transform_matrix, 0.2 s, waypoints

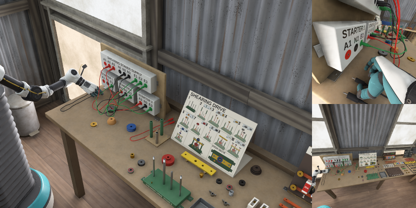R 551 -505 9, 42 -27 -87, -34 -93 12, 30, tips 17 15 115, 16 77 115, 7 44 72, -10 41 64, -21 39 58. Base. Camera -1045 -1499 1271, 76 28 -59, 34 -94 0
matrix: 0.843 -0.335 0.421 0.551 -0.239 -0.934 -0.266 -0.505 0.483 0.124 -0.867 0.009; gripper: 0.030; thumb: 0.017 0.015 0.115; index: 0.016 0.077 0.115; middle: 0.007 0.044 0.072; ring: -0.010 0.041 0.064; little: -0.021 0.039 0.058
base: 0.000 0.000 0.000

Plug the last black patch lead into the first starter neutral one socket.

matrix: 0.845 -0.335 0.417 0.550 -0.238 -0.933 -0.269 -0.508 0.479 0.128 -0.868 0.004; gripper: 0.025; thumb: 0.016 0.019 0.114; index: 0.016 0.075 0.115; middle: 0.007 0.044 0.069; ring: -0.010 0.041 0.061; little: -0.020 0.039 0.056
